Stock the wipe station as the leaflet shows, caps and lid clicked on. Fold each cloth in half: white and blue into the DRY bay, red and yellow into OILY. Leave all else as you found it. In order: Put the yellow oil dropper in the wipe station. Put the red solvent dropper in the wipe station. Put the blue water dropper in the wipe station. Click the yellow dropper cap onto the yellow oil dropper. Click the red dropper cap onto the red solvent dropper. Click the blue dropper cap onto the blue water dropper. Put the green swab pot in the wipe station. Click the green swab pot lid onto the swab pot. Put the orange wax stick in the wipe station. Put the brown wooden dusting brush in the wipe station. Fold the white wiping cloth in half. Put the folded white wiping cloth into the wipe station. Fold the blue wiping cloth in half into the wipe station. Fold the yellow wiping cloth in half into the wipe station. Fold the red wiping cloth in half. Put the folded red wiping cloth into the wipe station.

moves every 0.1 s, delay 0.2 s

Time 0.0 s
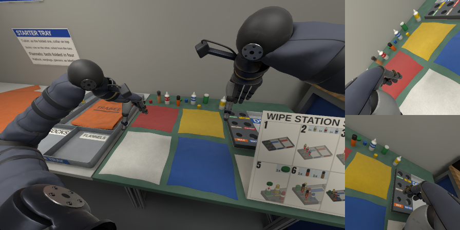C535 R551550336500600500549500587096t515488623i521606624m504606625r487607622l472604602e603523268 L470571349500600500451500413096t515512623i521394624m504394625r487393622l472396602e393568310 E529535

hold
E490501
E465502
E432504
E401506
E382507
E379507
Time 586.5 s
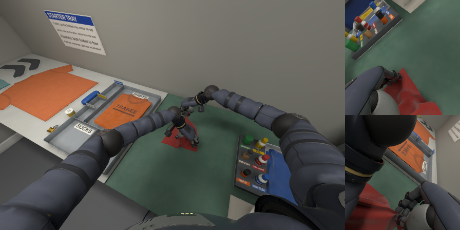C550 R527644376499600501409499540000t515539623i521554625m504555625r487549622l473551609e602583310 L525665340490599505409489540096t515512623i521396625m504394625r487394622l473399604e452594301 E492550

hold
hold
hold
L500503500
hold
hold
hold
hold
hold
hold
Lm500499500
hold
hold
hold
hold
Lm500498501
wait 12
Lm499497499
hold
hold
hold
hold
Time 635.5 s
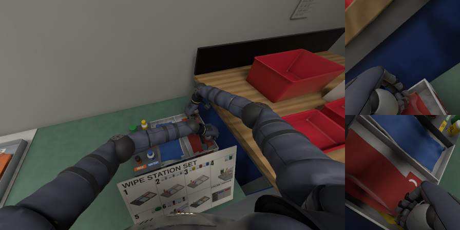C550 R544660382543589514415545472000t516539624i521554626m504553625r487548622l472549609e578582321 L562660341518598506407519470000t516457622i522443625m504444625r487448622l472446610e462597298 E492550

hold
Lt501493498
Rt501510496i499493497m500499499r500504500l499504500 Lt500498499i499504498m500500499r500497500l500498500
Rt500499499i499502499m500505500r500510501l499510500 Lt500506501i499498499m500496500r500492500l499493500
Rt499492500i500510500m500509500r500513501l499517501 Lt499512502i499494500m500493500r500490500l499490500
Rt499491501i500510500m500509500r500509500l500512500 Lt500513503i500493501m500494501l499491500
Rt499491501r500507499l501506500 Lt500509502i500495501m500495501r500495500l501494500
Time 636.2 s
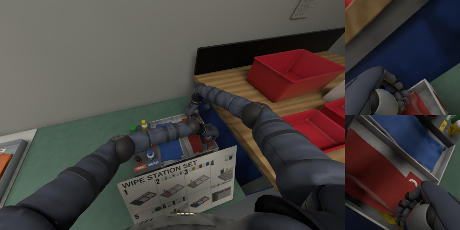C550 R544660382543589514415545473004t516538623i521556625m504557625r487556623l471558610e579582321 L562660341518598506407519470005t515461623i521442624m504441624r487442622l472440610e462597298 E492550

Rt500496501i500502500r500504499l501502499 Li500496501
Lt500501500i500496501m500497501
Rr500502500 Lm500497501
Rt500501500 Li501495501
Lm500496502
Li501495501
hold
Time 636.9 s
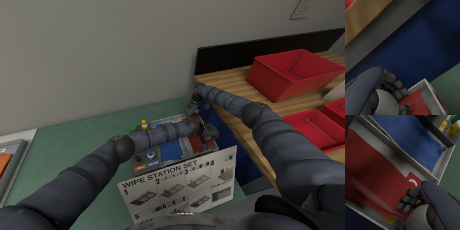C550 R544660382543589514415546473018t515531624i521563626m504564625r487564622l472565609e579582321 L562660341518598506407519470017t515470625i521438625m504437625r487437622l473434610e462597298 E492550

Li500495502
hold
Li500494502
Li500494501
Li500493501
R501498501 L501499500
R500495501 L501497500
R499492500 L501493500e497495504
R498491499 L499490499i500501500m500501500e495494505
R497488499 L496488499i500504499m500502499e492494505
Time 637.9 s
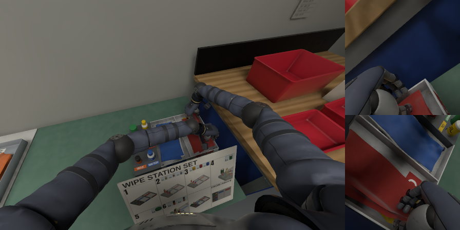C550 R544658382543589514415545473018t515531624i521563626m504564625r487564622l472565609e579581321 L562659341518598506407519470021t515470625i521432626m504434626r487437622l473434610e461596299 E492550

R496486498 L495486499i500505499
R494484498499500502500 L493485499
R492483499499500504500 L492483498500500501500
R491483499499500505500 L490483498499500502500m500501500
R491484497498500505500 L489484498
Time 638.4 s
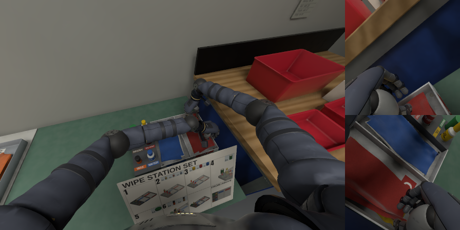C550 R541651382541590513414543472018t515531624i521563626m504564625r487564622l472565609e582578321 L559651340518598506407519470019t515470625i521437625m504436626r487437622l473434610e455593301 E492550

R491485498498500504500 L490485497499500501500
R491486498499500503500 L490486497499500501500
R492487498499500503500 L491487498500500502500
R494489499499500503500 L493489499
R494491499499500503500 L494491499
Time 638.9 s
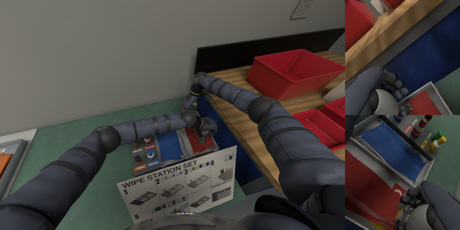C550 R536643380534593511411536471018t515531624i521563626m504564625r487564622l472565609e583576322 L554643339515599505406516469018t515470625i521437625m504437626r487437622l473434610e449590304 E492550

R495492499499500502500 L494492499499500501500
R495493499499500502500 L495492499
R496494499 L496494499
R498497499500500501500 L498497499
Re501496501
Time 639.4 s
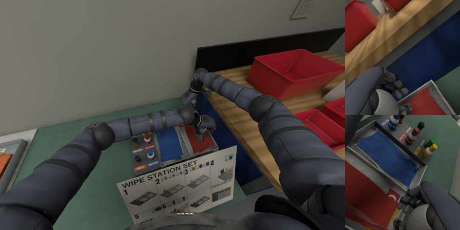C550 R533638380530595510410531471018t515531624i521563626m504564625r487564622l472565609e583575322 L551638339513599505406514469018t515470625i521437625m504437626r487437622l473434610e446587305 E492550

L500500500
hold
hold
hold
R501502501500500499500t500505500i500494500m500496500r500495500l500495500
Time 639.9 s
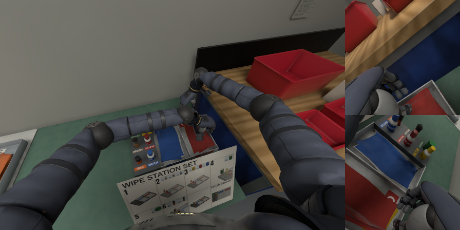C550 R533638380529595510410531471018t515531624i521563626m504564625r487564622l472565609e583574322 L550638339513599504406514469018t515470625i521437625m504437626r487437622l473434610e445587305 E492550

R503504501
R504507501501500498500t500505500i500494500m500496500r500495500l500495500
R505510502501500497500t500504500i500494500m500495500r500494500l500495500
R506512503501500497500t500504500i500494500r500495500l500495500
R508513504501500497500t500504500i500494499m500495500r500494500l501495500
R508515504501500496500t500504500i500496499m500495500r500495500l501495500
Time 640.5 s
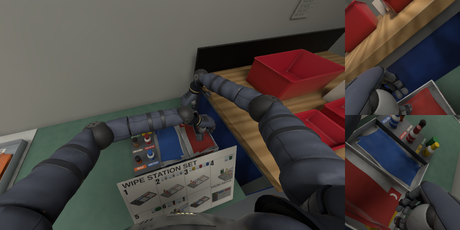C550 R535642381533594511411534471005t515537624i521556626m504558625r487557622l472559609e582575322 L550638339513599504406514469018t515470625i521437625m504437626r487437622l473434610e445587305 E492550

R508516504501500496500t500505500m500495500
R508515504502500496500t500502499m500499500l500498500
R508514504502500496500t501507498i499496499m500499499
R507513503501500497500t501511496i499493498m500498499
R506511502501500497500t501512496i499492498
